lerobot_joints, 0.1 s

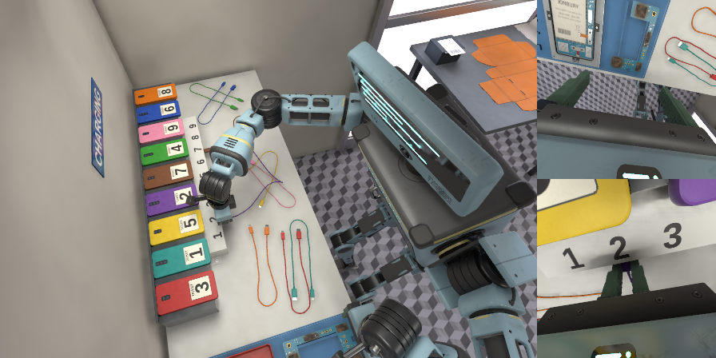R joints 112 30 -90 81 87 -87 51, 577 -172 890, 0 0 -100, -1 -100 0, 15. L joints 137 66 -82 126 113 -107 63, 364 298 1094, 1 1 -100, -2 -100 -1, 110. Torso joints 408. Base. Camera 566 299 1857, -15 -51 -85, -96 29 0
{"right_j1.pos": 112.0, "right_j2.pos": 30.1, "right_j3.pos": -90.4, "right_j4.pos": 81.0, "right_j5.pos": 86.9, "right_j6.pos": -86.8, "right_j7.pos": 51.3, "right_grip.pos": 13, "left_j1.pos": 137.2, "left_j2.pos": 66.2, "left_j3.pos": -81.5, "left_j4.pos": 125.8, "left_j5.pos": 112.8, "left_j6.pos": -107.2, "left_j7.pos": 62.6, "left_grip.pos": 100, "t1.pos": 407.9, "forward.pos": 0.0, "left.pos": 0.0, "turn_left.pos": 0.0}

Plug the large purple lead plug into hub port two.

{"right_j1.pos": 111.9, "right_j2.pos": 30.9, "right_j3.pos": -90.0, "right_j4.pos": 82.8, "right_j5.pos": 86.4, "right_j6.pos": -86.4, "right_j7.pos": 52.8, "right_grip.pos": 0, "left_j1.pos": 137.2, "left_j2.pos": 66.2, "left_j3.pos": -81.5, "left_j4.pos": 125.8, "left_j5.pos": 112.8, "left_j6.pos": -107.2, "left_j7.pos": 62.6, "left_grip.pos": 100, "t1.pos": 407.9, "forward.pos": 0.7, "left.pos": 0.0, "turn_left.pos": 0.0}
